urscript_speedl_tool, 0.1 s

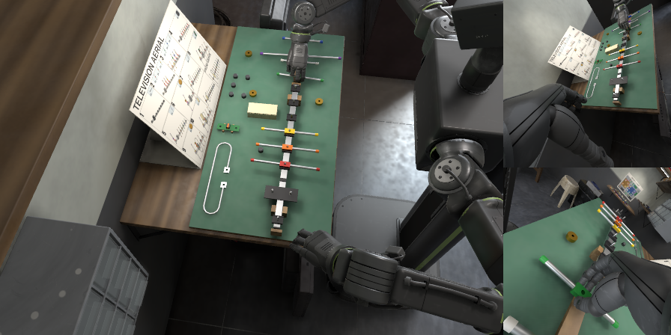R 136 1089 978, 0 100 0, -14 0 -99, 15, tips 13 25 104, 20 53 105, 6 51 105, -8 34 56, -18 33 50. L 118 819 267, 0 100 0, 58 0 -82, 81, tips 13 10 103, 18 -89 104, 3 -90 105, -11 -90 102, -24 -88 86. Base. Camera 1122, -2 87 50, 100 2 0

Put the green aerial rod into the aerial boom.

speedl(in_tool([0.000, 0.000, 0.000, 0.00, 0.00, 0.00]), a=5) # right
rq_move(255) # right
set_thumb([0.001, 0.038, -0.018]) # right
set_index([0.000, 0.000, 0.000]) # right
set_middle([-0.009, -0.011, -0.005]) # right
set_ring([0.000, 0.000, 0.000]) # right
set_little([0.000, 0.000, 0.000]) # right
speedl(in_tool([0.000, 0.000, 0.000, 0.00, 0.00, 0.00]), a=5) # left
rq_move(0) # left
set_thumb([0.000, 0.000, 0.000]) # left
set_index([0.000, 0.000, 0.000]) # left
set_middle([0.000, 0.000, 0.000]) # left
set_ring([0.000, 0.000, 0.000]) # left
set_little([0.000, 0.000, 0.000]) # left
set_base([0.000, 0.000, 0.00])
